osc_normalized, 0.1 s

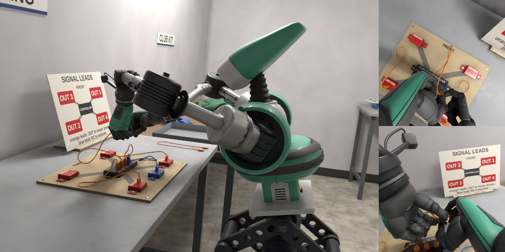R 534 24 120, 37 59 -71, 90 -43 11, 2, tips 18 35 106, 18 58 108, 7 45 62, -10 43 56, -22 42 51. L 528 19 123, -16 -73 -66, -35 -58 73, 0, tips 18 -36 107, 19 -55 109, 7 -44 69, -10 -40 61, -21 -40 55. Base. Camera 1 1245 419, 24 -95 -19, -96 -26 8

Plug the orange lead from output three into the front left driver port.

[0.000, 0.000, 0.000, 0.000, 0.000, 0.000, 0.99, -0.002, -0.016, 0.004, -0.003, 0.022, 0.009, 0.000, 0.000, 0.000, 0.000, 0.000, 0.000, 0.000, 0.000, 0.000, 0.000, 0.000, 0.000, 0.000, 0.000, 0.000, 1.00, 0.000, 0.000, 0.000, 0.000, 0.000, 0.000, 0.000, 0.000, 0.000, 0.000, 0.000, 0.000, -0.001, -0.001, -0.008, 0.000, 0.000, 0.000]
